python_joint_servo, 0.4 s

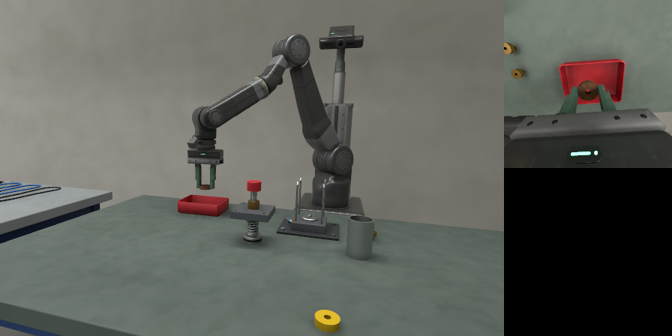R joints 46 37 85 1 59 -49, 364 -402 94, 0 1 -100, 5 -100 -1, 37. Torso joints 446. Base. Camera 1302 32 300, -95 -28 -14, -28 96 3
arm.servo_j([0.798, 0.644, 1.475, 0.014, 1.025, -0.860])
arm.gripper.move(0.037)
torso.move(0.446)
base.move(0.000, 0.000, 0.000)

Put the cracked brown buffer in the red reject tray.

arm.servo_j([0.825, 0.678, 1.442, 0.007, 1.021, -0.884])
arm.gripper.move(0.028)
